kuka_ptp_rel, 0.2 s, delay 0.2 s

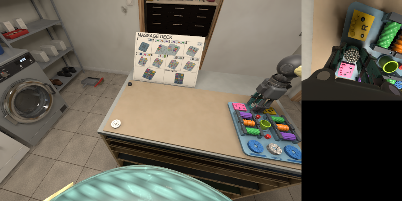R joints 121 57 55 108 -77 -77 -56, 709 -340 51, 0 0 -100, -99 -17 0, 41. Torso joints 532. Camera 126 26 541, 65 23 -73, 34 -94 0

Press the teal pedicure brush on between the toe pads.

PTP_REL {A1 -0.26, A2 -0.10, A3 -0.18, A4 -0.01, A5 -0.18, A6 0.37, A7 0.07}
GRIP(32.8)
